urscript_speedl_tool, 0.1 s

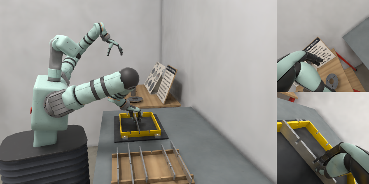R -19 491 1130, 11 99 5, 97 -12 22, 0, tips 13 35 104, 18 48 106, 2 46 105. L -168 138 1494, 0 100 0, -93 0 -37, 81, tips 13 10 103, 18 -89 104, 3 -90 105. Base. Camera 529, 0 27 96, 100 2 0

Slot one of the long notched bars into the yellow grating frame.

speedl(in_tool([0.002, 0.001, 0.022, 0.00, 0.00, 0.00]), a=5) # right
rq_move(255) # right
set_thumb([0.000, 0.000, 0.000]) # right
set_index([0.000, 0.000, 0.000]) # right
set_middle([0.000, 0.000, 0.000]) # right
speedl(in_tool([0.000, 0.000, 0.000, 0.00, 0.00, 0.00]), a=5) # left
rq_move(0) # left
set_thumb([0.000, 0.000, 0.000]) # left
set_index([0.000, 0.000, 0.000]) # left
set_middle([0.000, 0.000, 0.000]) # left
set_base([0.000, 0.000, 0.00])
